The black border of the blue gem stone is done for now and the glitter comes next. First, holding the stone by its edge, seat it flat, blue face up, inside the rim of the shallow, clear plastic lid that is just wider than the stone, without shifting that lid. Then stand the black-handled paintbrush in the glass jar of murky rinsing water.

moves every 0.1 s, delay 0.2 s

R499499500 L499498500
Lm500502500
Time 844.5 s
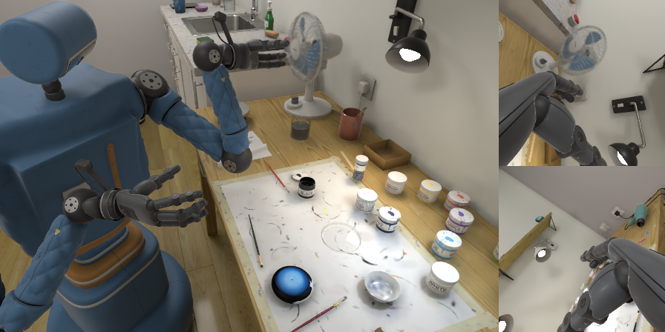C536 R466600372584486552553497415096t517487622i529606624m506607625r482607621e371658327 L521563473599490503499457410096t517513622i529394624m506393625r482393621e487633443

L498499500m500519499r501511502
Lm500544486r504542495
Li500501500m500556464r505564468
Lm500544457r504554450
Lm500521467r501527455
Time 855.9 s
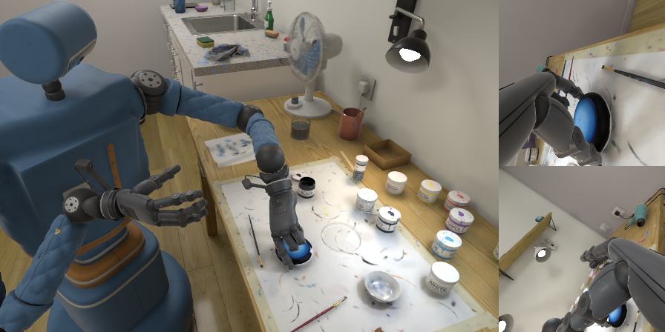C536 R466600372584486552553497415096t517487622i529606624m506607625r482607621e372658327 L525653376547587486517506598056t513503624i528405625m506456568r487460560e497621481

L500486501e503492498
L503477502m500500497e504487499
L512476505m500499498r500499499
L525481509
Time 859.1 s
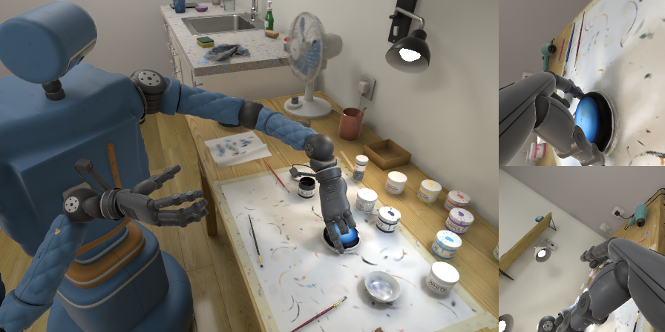C536 R466600372584486552553497415096t517487622i529606624m506607625r482607621e371658327 L556652387547587486518506598060t517506624i528403625m506455564r486457556e498617480

Lt500506498i501494499m500501504r500501504
Li501494499m500501507r500503506
Lm500502508r500503507
Lt500503499i500498499m500500506r500501506
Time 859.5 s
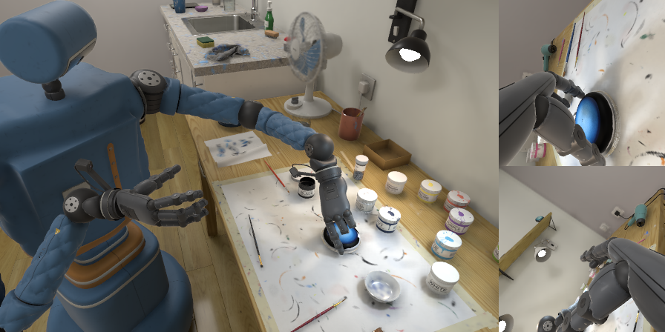C536 R466600372584486552553497415096t517487622i529606624m506607625r482607621e371658327 L556652387547587486518506598067t516510623i529397624m506456567r487458559e498617480

Lm500500504r500500505
Lm500499503
hold
hold
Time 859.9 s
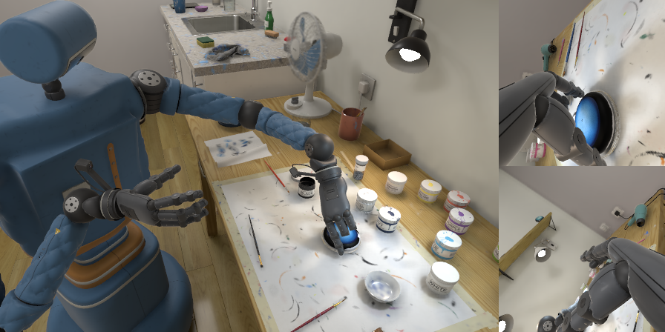C536 R466600372584486552553497415096t517487622i529606624m506607625r482607621e371658327 L556652387547587486518506598068t516513622i529399625m506456574r487460566e498617480

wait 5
R498495500 L499493500
R497487501e499488499 L498485500e496498493
R497478501500500499500e496478500 L498476501e491494490
R497472501e496473500 L497471501e491488489
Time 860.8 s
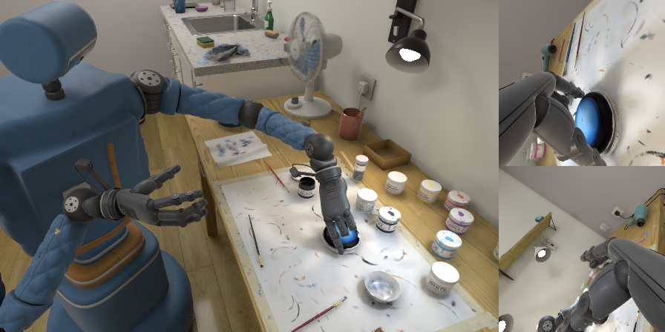C536 R466599372584486552553497415096t517487622i529606624m506607625r482607621e372656327 L556650387547587486517506598069t516513622i529399625m506456575r487460566e498616479

R498475500e497474499 L498475500500500499500e492486489
R500478499e496475499 L499479500e492486489
R500480499e494476500 L499480500500500500500e492485489
R499479500e494476500 L499479500e492483488
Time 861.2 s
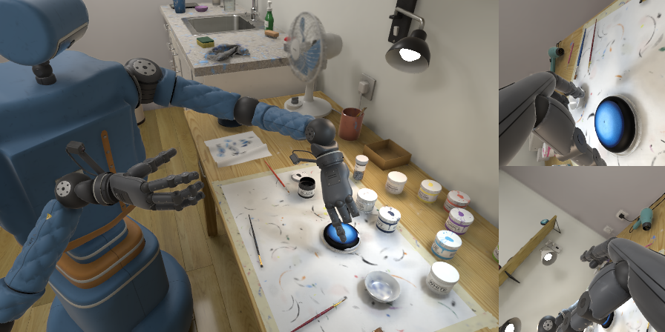C536 R465588373584485553553497415096t517487622i529606624m506607625r482607621e370644327 L556639387548587486518506598069t516513622i529399625m506456575r487460566e494610476

R499481500e494476500 L499480499e492484487
R500486499e491478501 L499486499e491486487
R500494499500500501500e492487501 L499495500e493493488
Re497496500 L499499500500500501500e497499492
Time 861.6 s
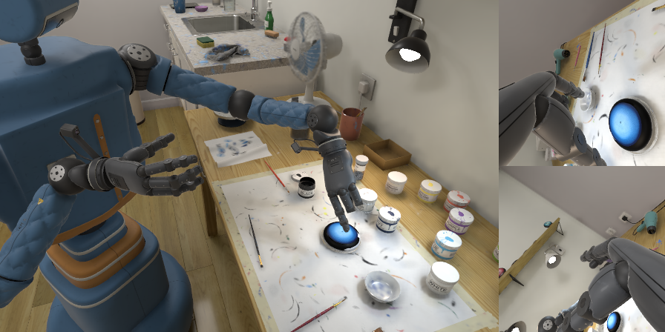C536 R466580372584485552553496415096t517487622i529606624m506607625r482607621e367634327 L556631387548587486518506598069t516513622i529399625m506456575r487460566e490603472

hold
hold
L498496501500500499500
hold
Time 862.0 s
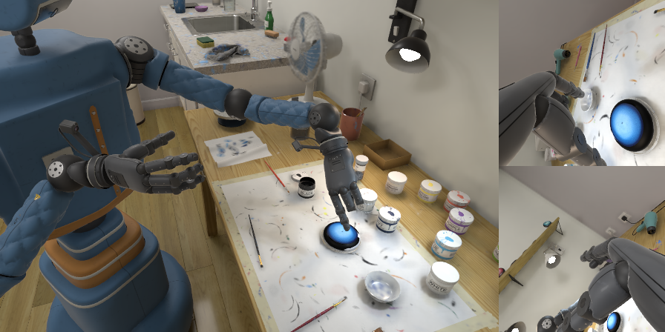C536 R466580372584486552553497415096t517487622i529606623m506607625r482607621e366633328 L556631386546587486518506598069t516513622i529399625m506456575r487460566e489603471

hold
L499498500
hold
hold
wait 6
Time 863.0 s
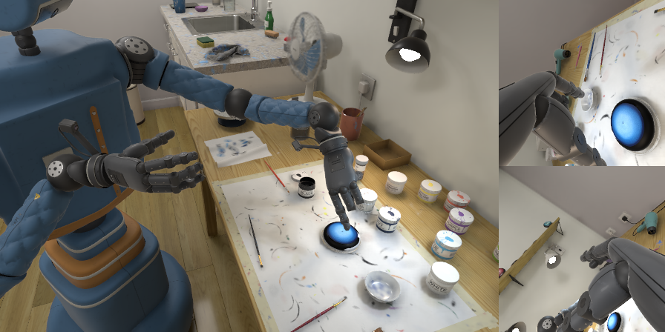C536 R466579372584486552553497415096t517487622i529606623m506607625r482607621e367633328 L556631387547587486518506598069t516513622i529398625m506456575r487460566e489603471

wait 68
L497497501501498500500t501491502i500502501
L496496501502496501500t500486502i499507501
L493494503503493502500t500483498i499511500
L490491504504489503500t500487494i499511499
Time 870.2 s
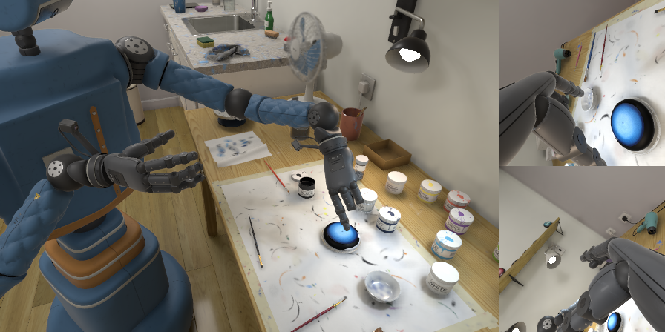C536 R466579372584486552553497415096t517487622i529606623m506607625r482607621e367633328 L556630387547587488516505599066t517509623i529398625m506456575r487460566e490603471

L487490505505486504500t500488488i499509495
L485489505505485505500t500488486i499511488
L485489505505484506500t500489490i499512485
L485489506505484506500t500490494i499511488
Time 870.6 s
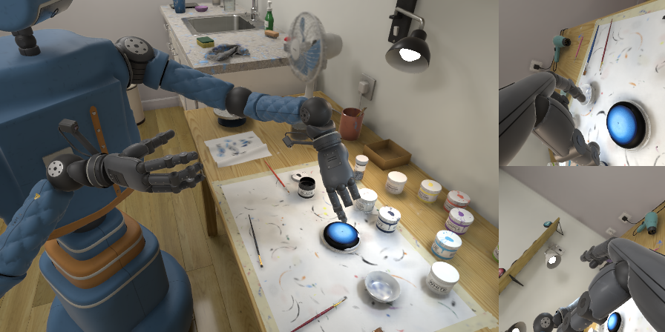C536 R466579372584486552553497415096t517487622i529606623m506607625r482607621e367633328 L551627389543590502498499600039t517490615i527413623m506456575r487460566e490602472

L485488506505484507500t500491498i499510494
L485488506504484507500t500489500i499510499
L484489506504484508500t500493500i499509500
L484490507503484509500t501497499i500504498m500500499r500500499
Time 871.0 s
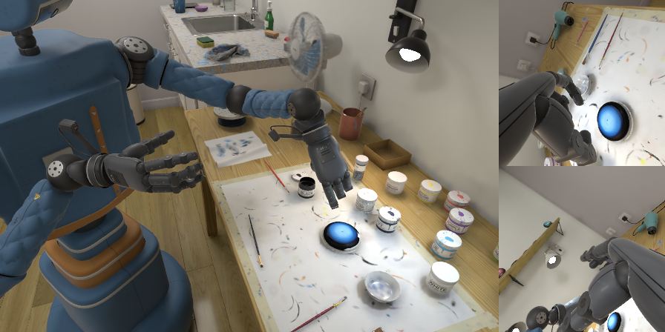C536 R466579372584486552553497415096t517487622i529606624m506607625r482607621e367633328 L545623392531593518474491596020t517478607i526427609m506456575r487460566e491600470

L484490507502485509500t500506500i500502500m500501500r500500501
L483491507502485509500t500502500i500503500m500500501
L483492506501485509500t500500501m500500501r500500501
L483492506500485509500t500497500
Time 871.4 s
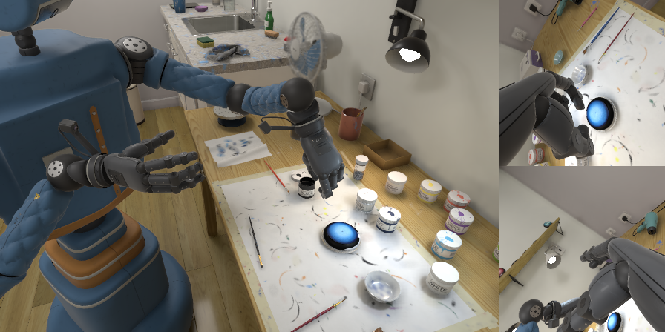C536 R466579372584486552553497415096t517487622i529606623m506607625r482607621e367633328 L538619396513595527453482587014t517475607i526433608m506456574r487460567e491598468

L483494506499485510500t500496500
L483495506499485510500t501491496i499509496m500500498r500500498
L483497506498485509500t500499500i500500501m500500499r500500499
L482498505497485508500t501497499i500503499e500502505
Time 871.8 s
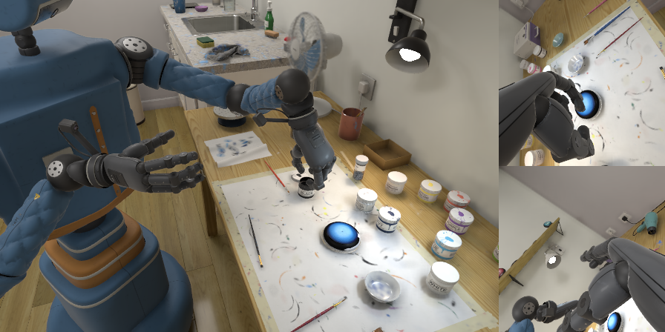C536 R466579372584486552553497415096t517487622i529606623m506607625r482607621e367633328 L531617398495596527439476575010t517473608i525436609m506456575r487460567e491598467

L482500505496485508500t499503502i500495502m500500501r500500501e501500510
L483501504495484508500e500500513
L483504503494484507500e499502515
L482507502493485506500e499504517
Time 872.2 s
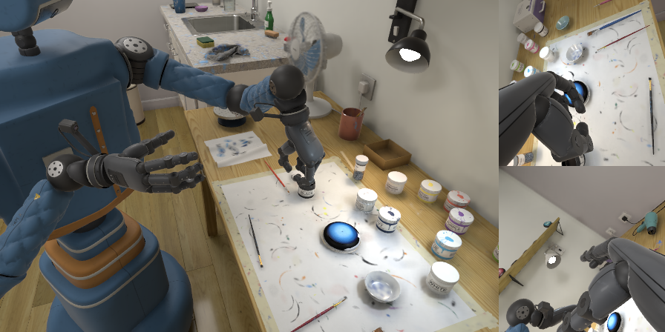C536 R466579372584486552553497415096t517487622i529606623m506607625r482607621e367633328 L522617400475595518425469559006t518470607i525438608m506456575r487460566e491599472

L483509501493485505500e498506517
L483510501493484504500e495510515
L483512500492484503500
L484514499492484502500
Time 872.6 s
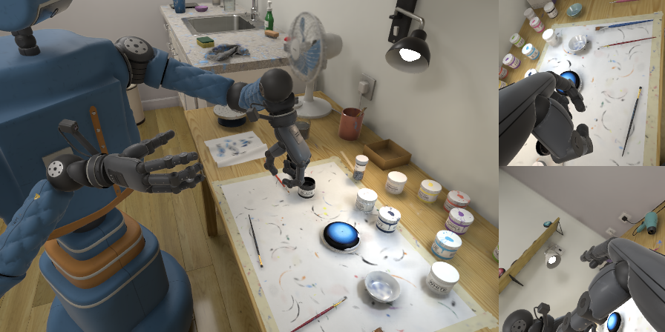C536 R466579372584486552553497415096t517487622i529606623m506607625r482607621e366633328 L515620400466594503417468545008t517471608i525436609m506456575r487460567e490601478

L486516497493483500500
L486517497493483499500
L487517497494484498500
L488518497494484497500
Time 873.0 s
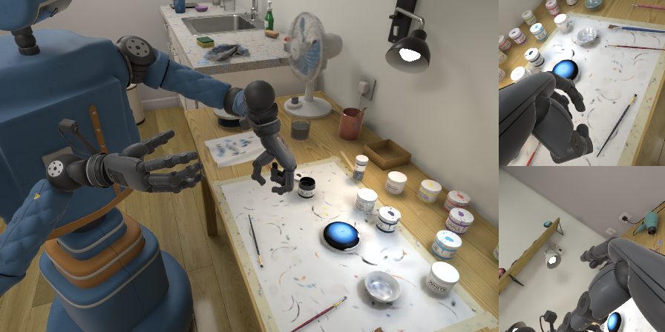C536 R466579372584486552553497415096t517487622i529606623m506607625r482607621e366633328 L508628399466592481407471524008t517471608i525436609m506456575r487460567e485611485

L488519496495483497500
L489518496496483496500
L490518495496483495500
L491518496497483495500
